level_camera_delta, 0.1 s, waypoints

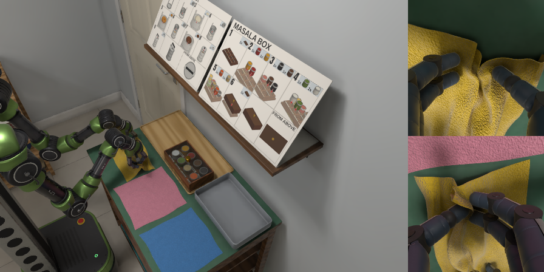R -339 1290 1034, -2 100 -1, -87 -3 -49, 0, tips 0 -15 143, 12 2 143, -12 -3 145. L -418 1324 1200, -2 100 -1, 81 2 58, 36, tips 0 27 145, 12 -26 147, -12 -26 147. Base. Camera 1343, 0 72 69, 100 0 0

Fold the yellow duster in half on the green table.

R500500500500501501500t500506498i500498499m500494497 L500505499499499501501t500500500i500501500m500499500 B500501500
